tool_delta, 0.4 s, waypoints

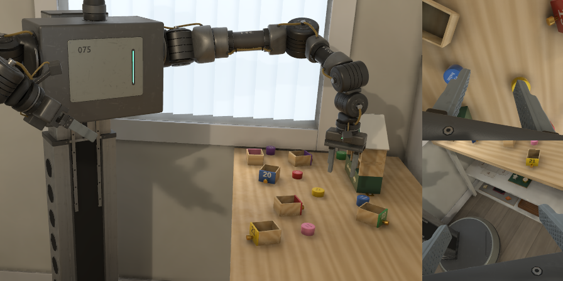R -282 364 1117, 60 62 51, 64 1 -77, 110. L 411 573 1452, -1 100 0, -89 -1 46, 55. Base. Camera 693, 1 32 95, 100 -4 0

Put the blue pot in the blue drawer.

R500500499 L449435548501500454500 B500500500
